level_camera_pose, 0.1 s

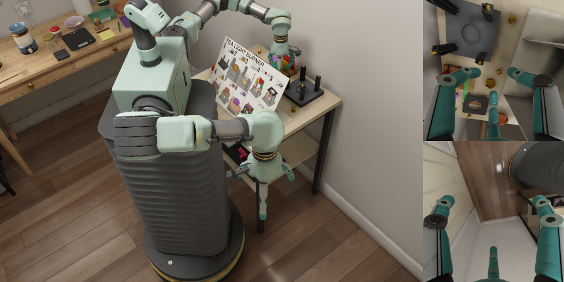R 57 843 559, 0 100 0, 13 0 99, 142, tips 0 -82 147, 71 41 147, -71 41 147. L 207 1076 1358, 2 100 -2, -22 -2 -98, 54, tips 0 36 146, 30 -17 146, -30 -17 146. Base. Camera 1235, -8 75 66, 99 10 0
R514711390500600500513500599142t500500500i500500500m500500500 L552769590502600498478498402054t500500500i500500500m500500500 B500500500

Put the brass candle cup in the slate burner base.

L541779603503600497477498403060t500501500i503498501m497498501
